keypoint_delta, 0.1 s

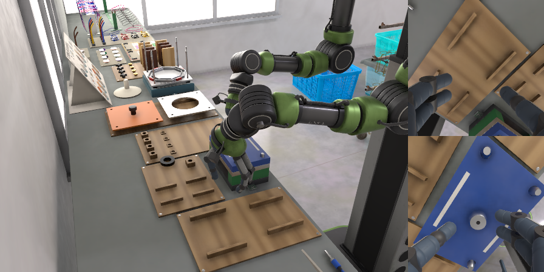R 89 608 992, 4 100 3, 50 -4 86, 50, tips 0 -34 145, 12 32 147, -12 33 147. L 45 570 718, 0 100 0, -82 0 57, 61, tips 0 40 146, 12 -39 147, -12 -39 146. Base. Camera 737, -1 52 85, 100 3 0

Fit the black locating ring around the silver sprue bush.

R469489506492501491506501508t500495500i500506500m500505500 L500500500496500503504500497t500501500i500500500m500501500 B500500500
